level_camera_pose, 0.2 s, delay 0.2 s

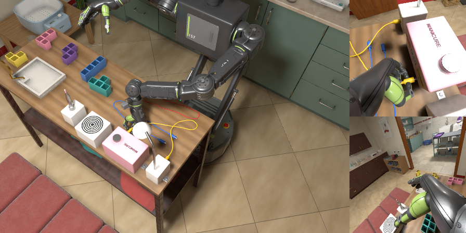R -297 850 995, -25 59 -77, -96 -4 28, 96, tips 15 -12 123, 21 106 124, 4 106 125, -13 107 122, -28 104 102. L -176 1245 752, -56 80 -20, -78 -42 47, 2, tips 17 -34 106, 19 -57 108, 7 -45 63, -10 -42 56, -22 -42 51. Base. Camera 1277, 2 83 56, 100 -3 0
R426713499475559423404496528096t500500500i500500500m500500500r500500500l500500500 L456811438444580480422458547002t500500500i500500500m500500500r500500500l500500500 B500500500

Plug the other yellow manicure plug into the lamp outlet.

L455811436444580480422458547000t501495498i500506497r500500501
